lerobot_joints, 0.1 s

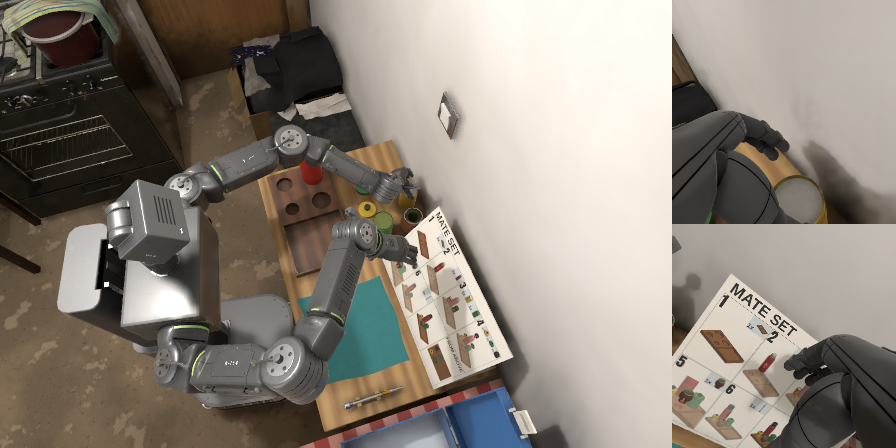R joints 124 18 -110 92 -94 69 -105, 568 -14 315, 0 0 -100, 100 0 0, 81, tips 13 -10 103, 18 89 104, 3 90 105, -11 90 102, -24 88 86. L joints 87 31 -102 65 47 -77 139, 705 289 114, 47 -6 -88, -12 -99 0, 69, tips 13 2 104, 20 -80 105, 6 -80 105, -9 -33 56, -18 -33 50. Torso joints 678. Base. Camera 417 -397 1300, 3 44 -90, 99 -14 -4
{"right_j1.pos": 124.1, "right_j2.pos": 18.4, "right_j3.pos": -110.2, "right_j4.pos": 91.9, "right_j5.pos": -93.8, "right_j6.pos": 69.0, "right_j7.pos": -105.3, "right_grip.pos": 100, "right_thumb_x.pos": 12.5, "right_thumb_y.pos": -10.3, "right_thumb_z.pos": 103.3, "right_index_x.pos": 17.8, "right_index_y.pos": 89.0, "right_index_z.pos": 104.3, "right_middle_x.pos": 3.3, "right_middle_y.pos": 89.6, "right_middle_z.pos": 105.3, "right_ring_x.pos": -10.6, "right_ring_y.pos": 89.9, "right_ring_z.pos": 102.2, "right_little_x.pos": -23.7, "right_little_y.pos": 87.8, "right_little_z.pos": 85.8, "left_j1.pos": 86.5, "left_j2.pos": 30.5, "left_j3.pos": -102.3, "left_j4.pos": 65.4, "left_j5.pos": 46.5, "left_j6.pos": -77.1, "left_j7.pos": 139.1, "left_grip.pos": 86, "left_thumb_x.pos": 13.1, "left_thumb_y.pos": 1.6, "left_thumb_z.pos": 104.0, "left_index_x.pos": 20.3, "left_index_y.pos": -80.0, "left_index_z.pos": 105.4, "left_middle_x.pos": 5.7, "left_middle_y.pos": -80.3, "left_middle_z.pos": 105.0, "left_ring_x.pos": -8.6, "left_ring_y.pos": -33.5, "left_ring_z.pos": 55.5, "left_little_x.pos": -18.2, "left_little_y.pos": -32.6, "left_little_z.pos": 49.6, "t1.pos": 678.2, "forward.pos": 0.0, "left.pos": 0.0, "turn_left.pos": 0.0}

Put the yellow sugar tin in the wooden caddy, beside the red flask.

{"right_j1.pos": 124.1, "right_j2.pos": 18.3, "right_j3.pos": -110.2, "right_j4.pos": 91.8, "right_j5.pos": -93.8, "right_j6.pos": 69.0, "right_j7.pos": -105.3, "right_grip.pos": 100, "right_thumb_x.pos": 12.5, "right_thumb_y.pos": -10.3, "right_thumb_z.pos": 103.3, "right_index_x.pos": 17.8, "right_index_y.pos": 89.0, "right_index_z.pos": 104.3, "right_middle_x.pos": 3.3, "right_middle_y.pos": 89.6, "right_middle_z.pos": 105.3, "right_ring_x.pos": -10.6, "right_ring_y.pos": 89.9, "right_ring_z.pos": 102.2, "right_little_x.pos": -23.7, "right_little_y.pos": 87.8, "right_little_z.pos": 85.8, "left_j1.pos": 83.8, "left_j2.pos": 29.1, "left_j3.pos": -102.5, "left_j4.pos": 62.2, "left_j5.pos": 45.4, "left_j6.pos": -75.0, "left_j7.pos": 140.1, "left_grip.pos": 86, "left_thumb_x.pos": 13.0, "left_thumb_y.pos": 2.5, "left_thumb_z.pos": 104.4, "left_index_x.pos": 20.4, "left_index_y.pos": -80.1, "left_index_z.pos": 105.4, "left_middle_x.pos": 5.8, "left_middle_y.pos": -80.1, "left_middle_z.pos": 105.0, "left_ring_x.pos": -8.7, "left_ring_y.pos": -33.5, "left_ring_z.pos": 55.5, "left_little_x.pos": -17.8, "left_little_y.pos": -32.6, "left_little_z.pos": 49.9, "t1.pos": 678.1, "forward.pos": 0.0, "left.pos": 0.0, "turn_left.pos": 0.0}
